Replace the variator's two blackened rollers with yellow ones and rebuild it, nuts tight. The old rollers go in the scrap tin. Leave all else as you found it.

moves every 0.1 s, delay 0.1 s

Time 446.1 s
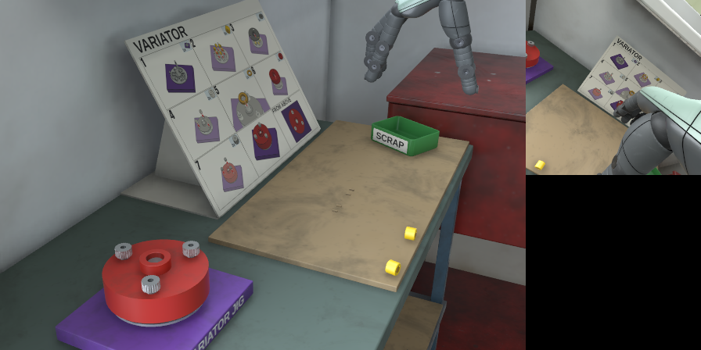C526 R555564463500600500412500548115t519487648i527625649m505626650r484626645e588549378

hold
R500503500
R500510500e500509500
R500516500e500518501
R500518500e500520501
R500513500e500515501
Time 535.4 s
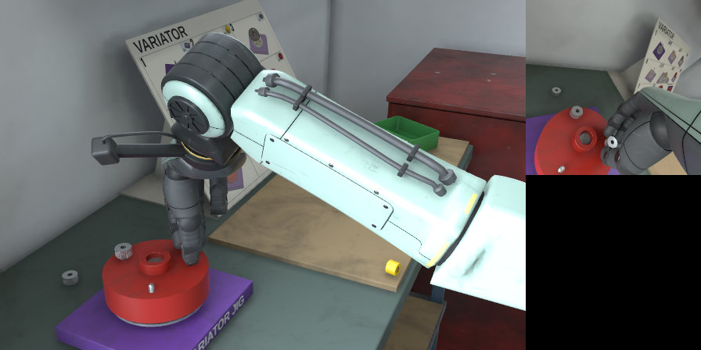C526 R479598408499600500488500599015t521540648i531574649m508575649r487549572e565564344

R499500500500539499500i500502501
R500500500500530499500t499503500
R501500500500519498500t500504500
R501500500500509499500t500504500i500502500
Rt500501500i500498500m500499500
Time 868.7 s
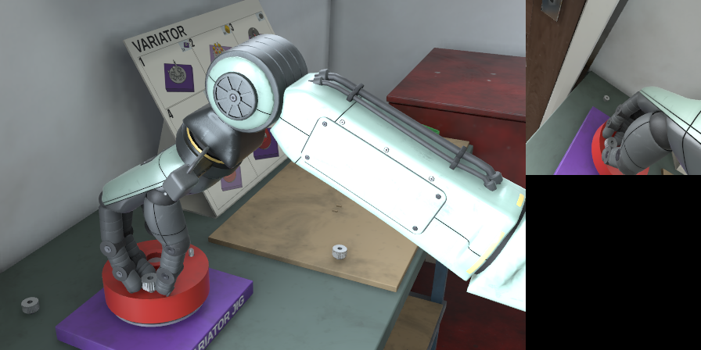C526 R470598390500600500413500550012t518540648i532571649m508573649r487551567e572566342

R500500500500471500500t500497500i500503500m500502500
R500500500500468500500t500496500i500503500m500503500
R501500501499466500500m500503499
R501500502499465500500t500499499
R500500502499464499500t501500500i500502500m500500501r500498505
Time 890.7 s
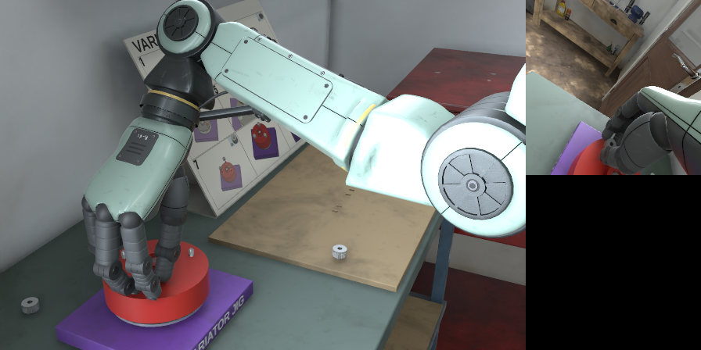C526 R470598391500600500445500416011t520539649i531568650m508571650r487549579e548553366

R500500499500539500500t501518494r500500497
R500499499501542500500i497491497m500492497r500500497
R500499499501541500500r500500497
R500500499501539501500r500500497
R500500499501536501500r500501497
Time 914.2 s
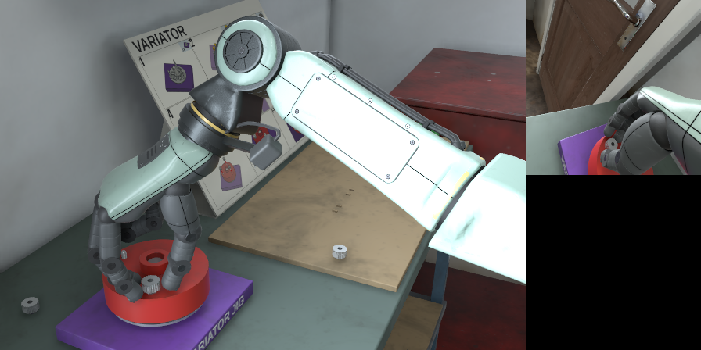C526 R470598390500600500403500476020t519536648i531575650m508577650r487550569e565564351

R499501502500459500500t500503500i500497500m500497500r500498511
R499500502500457499500t500504500i500495500m500495500
R499500501499463499500i500495500m500495500
R499500501499475499500t500503500i500495500m500495500
R500500500500491499500t499499500i500495500m500499500
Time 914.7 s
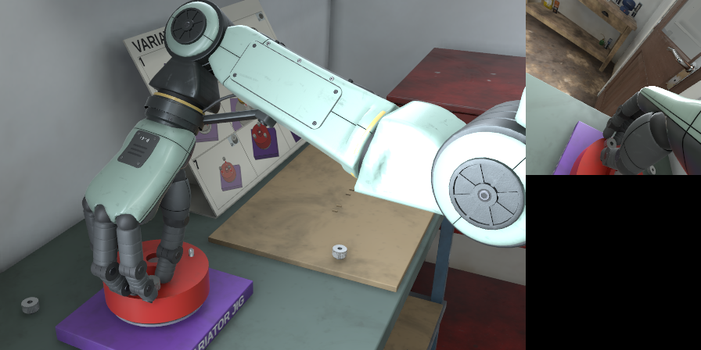C526 R470598391500600500444500417014t520539648i531571650m508572650r487548579e550554365

R500500500500507500500t499503499i499497499m500498499
R501501500500523500500t500511497i498495498m500495498r500500497
R501501500500536500500t502518494i498493496m499492496r500500496
R501500499500541500500t503518495i498492497m499491496
R500500499500542500500t504518494i499492497m499490495r500500497
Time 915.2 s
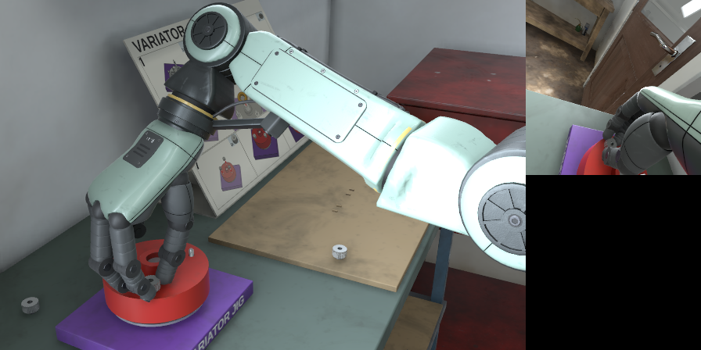C526 R470598391500600500419500442010t517541648i531568649m508571650r487548576e555558361

R500500499500540500500t506517495r500500497
R500500499501538500500r500500497
R500500499501536500500t507517495m500489496r500501497
R500500499501534501500r500501497
R500500500501533501500
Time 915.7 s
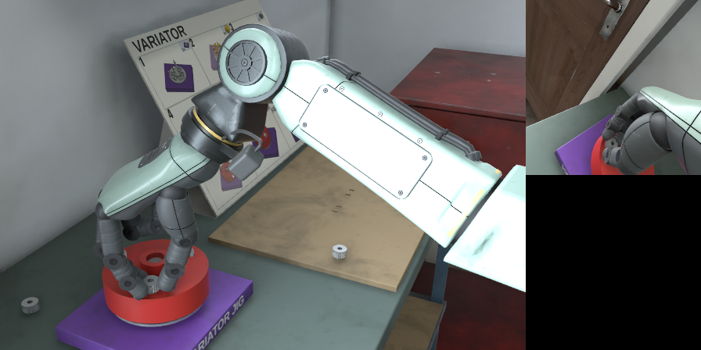C526 R470598390500600500401500511009t517541648i531567649m508572650r487549572e568565347

R500500500500531500500t505513496i498496498m499490496r500500498
R500500500500525500500t502504499i499499500m499496499r500500501
R500501500500516500500t500499500i500501500m500500499
R501501501500500499500
R502501501500486499500t501499500i501502500m500500499
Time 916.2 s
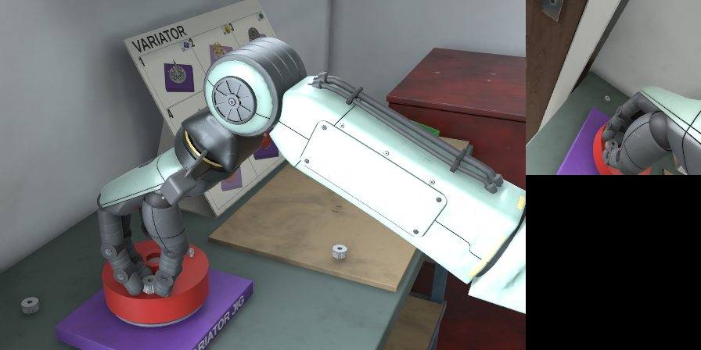C526 R470598390499600500414500551011t517540648i531567649m509574651r487549571e572566341

R501501501500477500500i500502500m500500499
R501501502500470500500t500497500i500504500m500502500
R501500501500467500500i500504500m500503500
R500500501500466500500t499497500
R499500501499464500500t499498500
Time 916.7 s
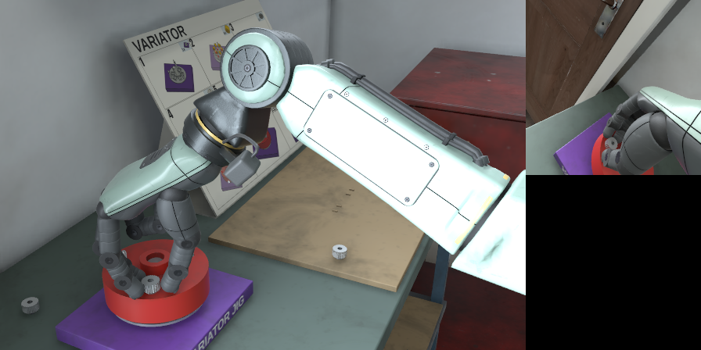C526 R470598390500600501400500504017t518538648i531572649m509576650r487549571e569565346

R499500501499462500500i500499500
R500500501499461500500i500499500
R500500501499459500500t502502501i499499501m500497500r500499508
R499500502499456500500t502503501i499498501m500495500
R499500502499461500500t502503501i499497501
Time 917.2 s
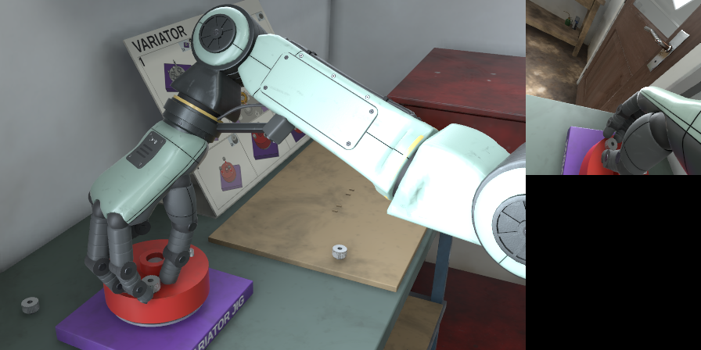C526 R470598391500600501423500436017t519538648i531572650m509576650r487548575e557559359

R498500501499474500500t500504500i500495500m500495500
R499500500500490500500t499502499i500498499m500499499
R500501500500506500500t499509497i499495498m499497498r500500498
R500501500499521500500t499516495i498492497m499494497r500500496
R500500499500534501500t500519494i498491497m499492497
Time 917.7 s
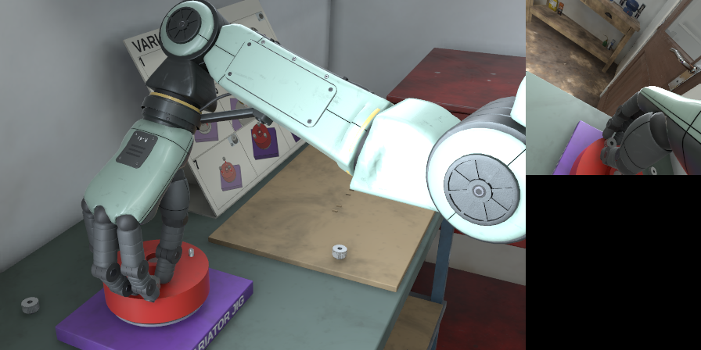C526 R470598391501600500439501421012t520540648i531570650m508572649r487548578e549554365

R500500499500540501500t502518494i498491497r500500496
R499500499500541501500m500491497r500500497
R499500500501538501500t506517495r500500497
R499500500501528501500t508517494r500501497
R499500500500517501500
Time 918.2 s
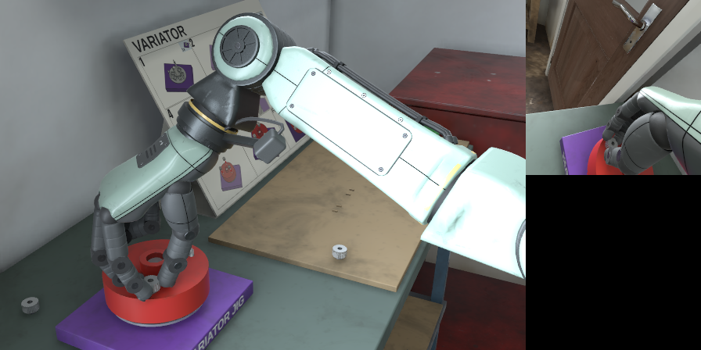C526 R470598390500600500402500480009t515542648i531566649m508573650r487549573e564563352

R499500501500508500500i499495498m499489495r500501497
hold
Rt507518495r500501497
hold
Rt503512497i499497499m500492497r500501499
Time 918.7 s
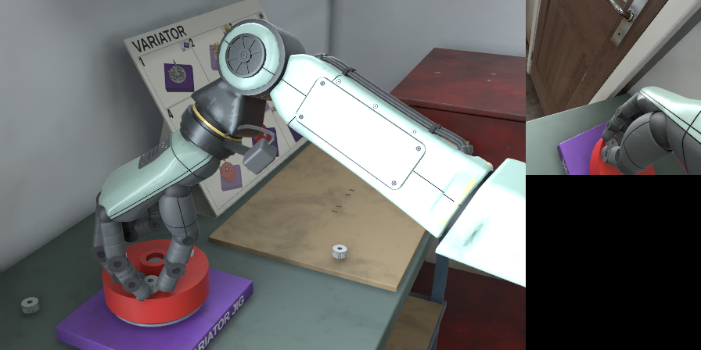C526 R470598390500600500400500491008t520542648i531566649m508573650r487550569e567564349

Rt500503499i500499500m500498499r500500501
Rt499499500i500501500m500501500r500499502
Rr500499501
Rt500499500i500501500
Ri500501500m500501500
Rt499497499i500503500m500503500
Rt499494500i500509500m500505500r500499504
Rt499492500i500512500m500503500r500499507
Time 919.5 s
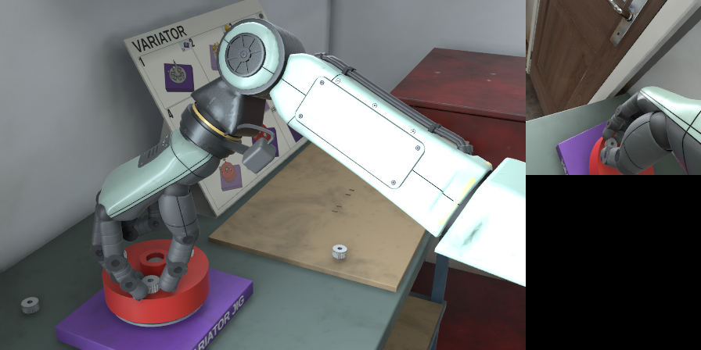C526 R470598390500600500400500491014t520539648i531569649m508576650r487550569e566564349

R500500500500500500500t500496501i499510500
R500499500i499503501r500500506
R501494499r500500504
R500487499t500501500i500498500
R500481500
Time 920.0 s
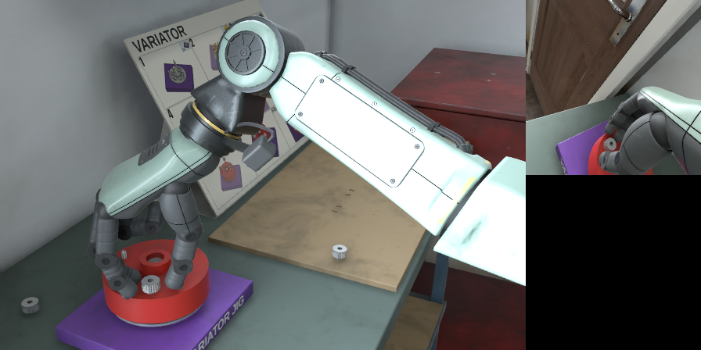C526 R470597391500600500400500491027t519533649i531580650m508579650r487549578e566564350

R497479501500502500500r500500501
R484485505500508500500
R471491510500513500500
R464496512500516500500
R461499512500517500500t500499500i500501500m500501500
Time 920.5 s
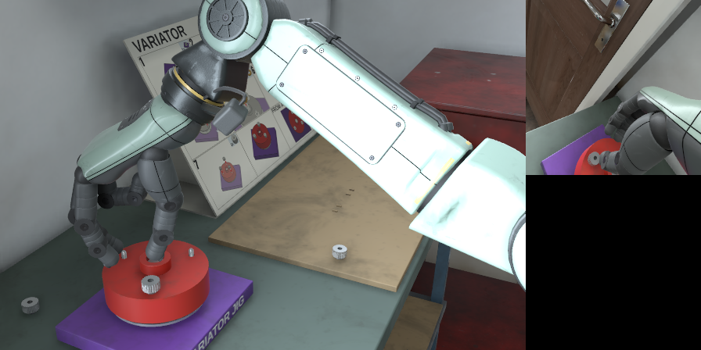C526 R464588393500600500400500502026t519533649i531578650m508579650r487549580e560562352

R461500513500517500500
R461499513501517501500
R462501512501517501500
R465505511501516501500
R470510510501516501500
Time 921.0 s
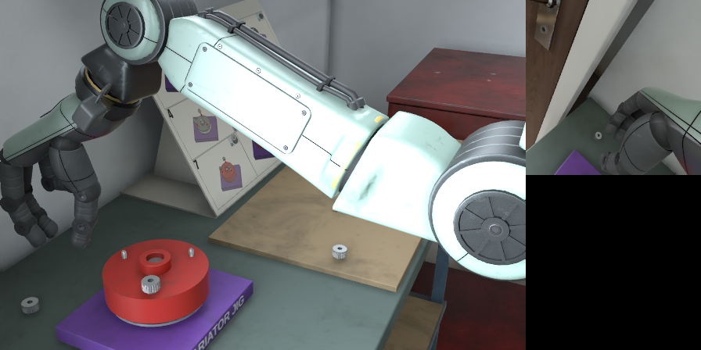C526 R442588400501600499406501534028t519533649i531579650m508580650r487549580e545555356

R476515508501517501500
R482522506501517501500
R487528504501516501500
R494531502501515501500
R498530501501514501500
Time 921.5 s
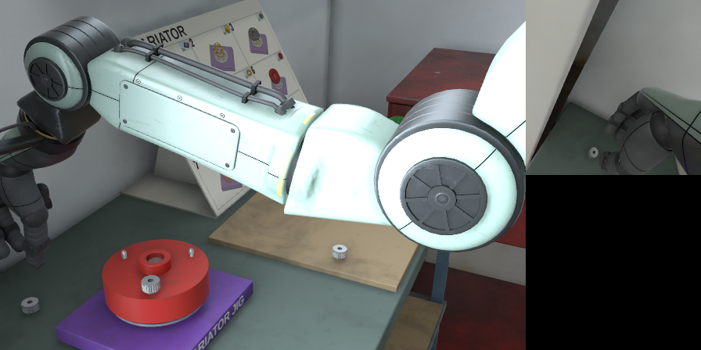C526 R430598404501600499421501561028t519532649i531579650m508580650r487549580e535549356

R500525500501510500500
R501518500501507500500
R501509500
hold
hold
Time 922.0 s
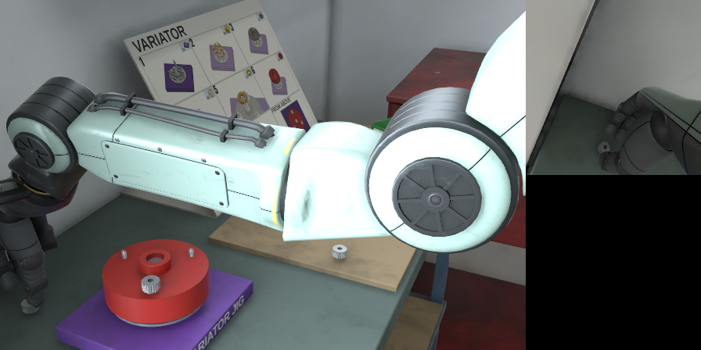C526 R429610404500600500433500574028t519532649i531579650m508580650r487549580e533549354

hold
hold
R500500501
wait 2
R500501500
R500504500
R500507500
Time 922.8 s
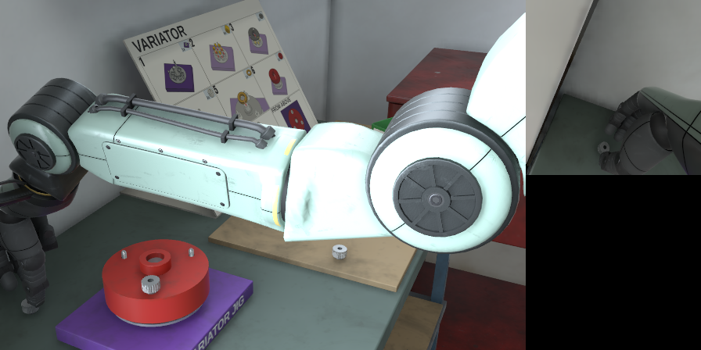C526 R429610404500600500433500574028t519532649i531579650m508580650r487549580e533549354

R500509500
R500510500
R500509500
R501508500
hold
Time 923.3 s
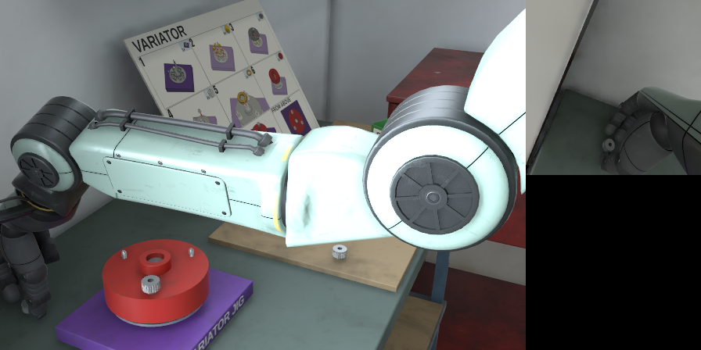C526 R429615404500600500432500574028t519532649i531579650m508580650r487549580e533548354

R500501500
Rt500502500i500499500m500498500
Rt500506500i500496500m500494500
hold
Rt500505500i500496500m500494500
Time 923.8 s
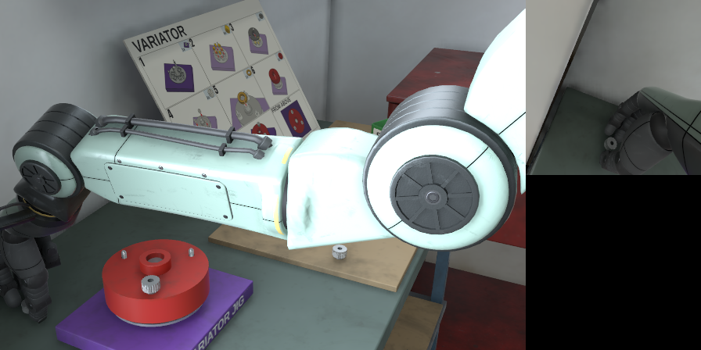C526 R429616404500600500433500574022t519536649i531577650m508576650r487549580e533548354

Rt500504500i500496500m500494500
Rt500504500i500496500m500494500
Rt500499500i500496500m500499499
Rt500499500i500496500
Ri500496500
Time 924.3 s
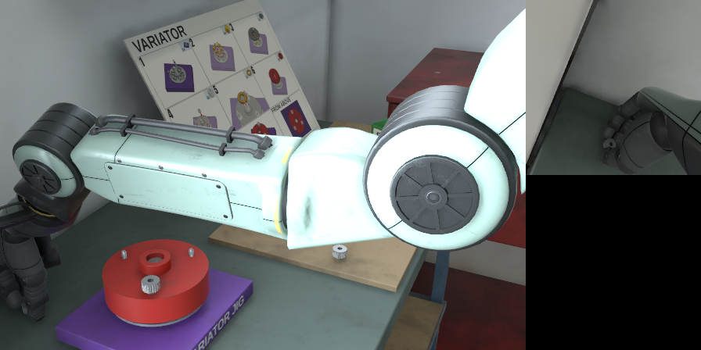C526 R429616404500600500433500574014t520538649i531571650m508572650r487549580e533548354

Ri500495500
Rt500505499i500499500m500499500
Rt501511497i499497499m500496499r500500497
Rt501516495i499496497m500494497r500500496
Ri499494497
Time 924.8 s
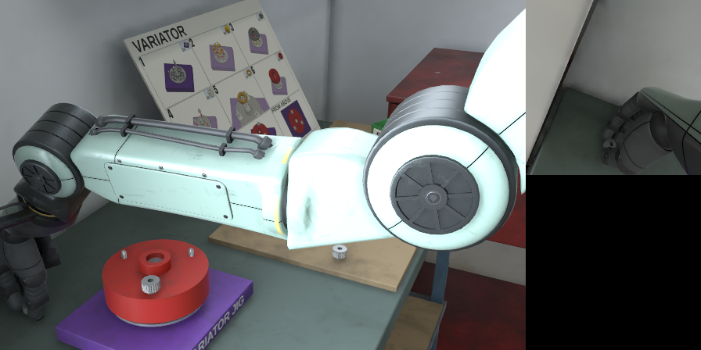C526 R429616404500600500433500574012t520540649i531569650m508571650r487549578e533548354

Ri499493497m499493497r500500496
Rt501513497
Ri498493498r500500497
Rr500501497
hold
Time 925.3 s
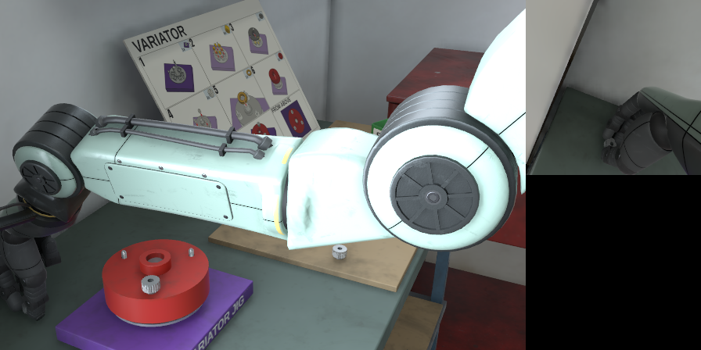C526 R429616404500600500433500574010t519541649i531569649m508571649r487549573e533548354

R500499500r500501497
R500492500
R500483500r500501497
R500471500500497500500
R502461500500494500500
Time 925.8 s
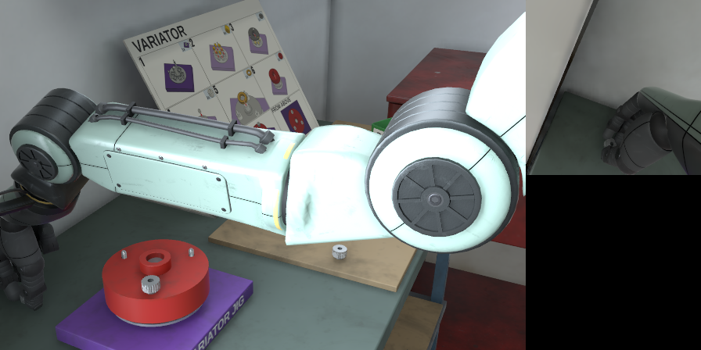C526 R429611404500600500432500573010t519541649i531569650m508571649r487550569e533549354

R509454501500491500500t502515495i499492497m500492497r500501499
R518454502500489499500t502517494i498491497
R533466503499488499500t502519494m500491496
R546480504499489499500t502518494
R553492504499490500500i498490497
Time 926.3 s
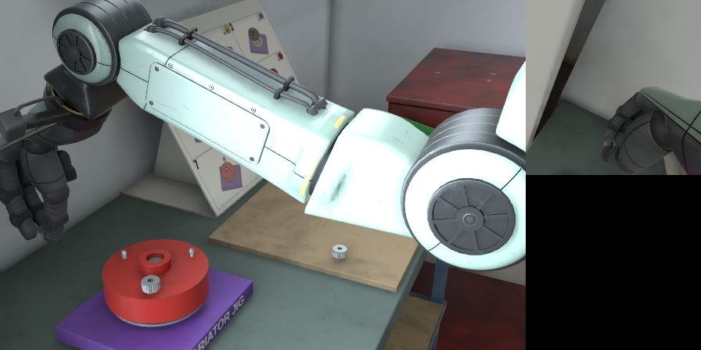C526 R441589405500600500420500560010t520541649i530569650m508571650r487551567e541553355

R554498504499490500500m499490496
R554501504500490499500
R553502505500491498500
R547506504499492499500
R539510503499492499500
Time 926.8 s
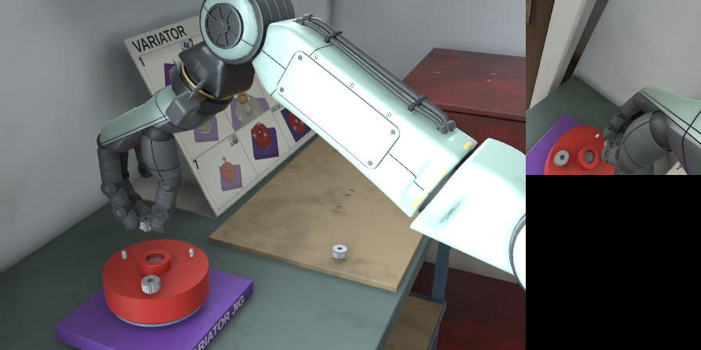C526 R470588407499600501410499544009t520541649i530569650m507571650r487551567e562563352

R525513502499493499500
R513514501500495499500
R505510501500498499500t501515495i499491496m500492496
Rt501513496i499492497m500493497
Rt501512496i499493497
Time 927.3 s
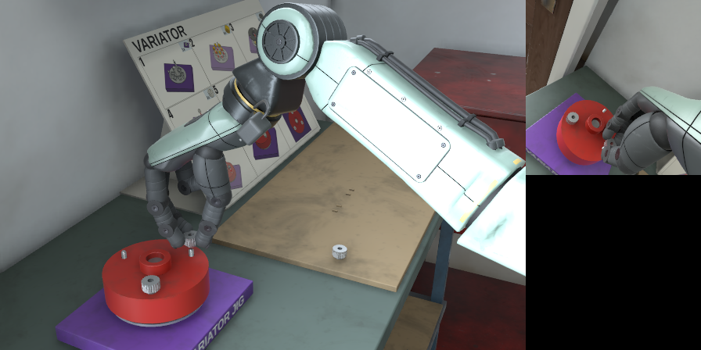C526 R479594408500600500407500536009t519541649i531568650m507570649r487551567e571565349

Rm500494497
hold
R499503500
R499507500
R499508500
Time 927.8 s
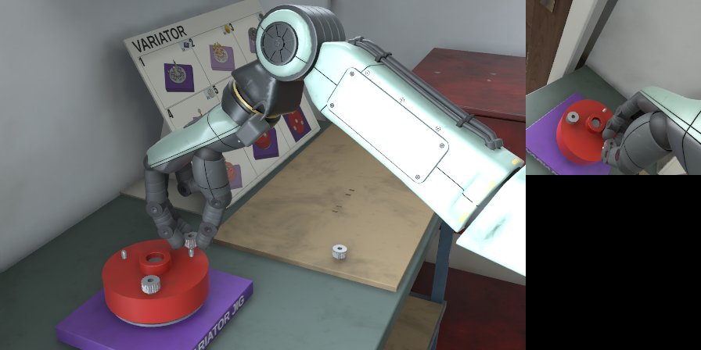C526 R479595408500600500407500536010t519540649i531568649m508570649r487551567e571565349

R500506500
hold
R500502499
Rt502515496i498493498m500493498
Rt502514496i498494498
R500501500500501500500t502517495i498492497m500492497
